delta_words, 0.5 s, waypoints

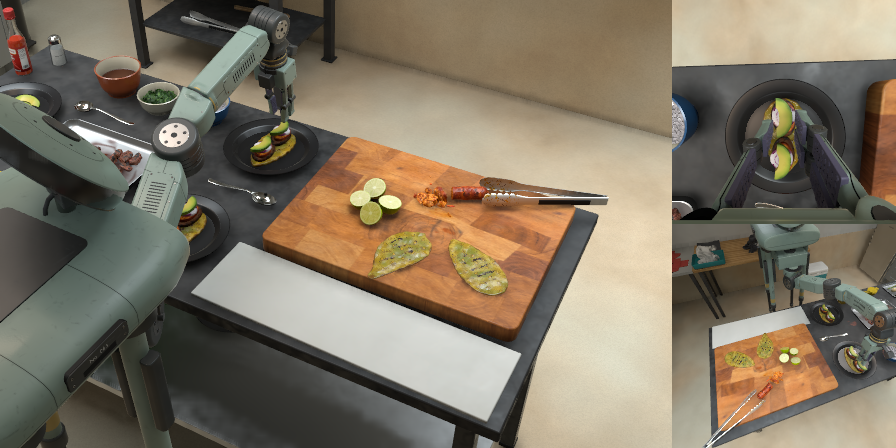R -125 1128 1712, 6 99 16, 87 3 -49, 27. Base. Camera 1228, 1 66 75, 100 -1 0

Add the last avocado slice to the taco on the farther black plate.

R left 30 up 57 near 86 tipnear 9 tipleft 3 open 52 B500500500
